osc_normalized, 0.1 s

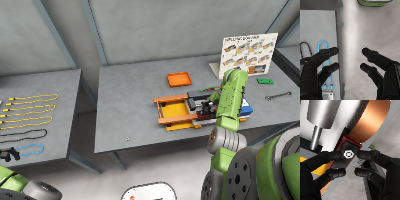R 459 -409 106, -10 15 -98, -86 -51 1, 24, tips 19 -21 130, 18 20 130, -18 16 129, -18 -16 128. L 303 534 183, 0 0 -100, -100 0 0, 45, tips 18 31 147, 18 -30 147, -18 -30 147, -18 30 147. Base. Head -9 54. Camera 105 -11 806, 57 -9 -81, -15 -99 0

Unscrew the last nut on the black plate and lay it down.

[0.026, 0.005, 0.001, -0.002, -0.005, -0.342, 0.60, 0.000, 0.000, 0.000, 0.000, 0.000, 0.000, 0.000, 0.007, 0.005, 0.000, -0.007, 0.004, 0.000, 0.000, 0.000, 0.000, 0.000, 0.000, 0.28, 0.000, 0.000, 0.000, 0.000, 0.000, 0.000, 0.000, 0.000, 0.000, 0.000, 0.000, 0.000, 0.000, 0.000, 0.000, 0.000, 0.000]
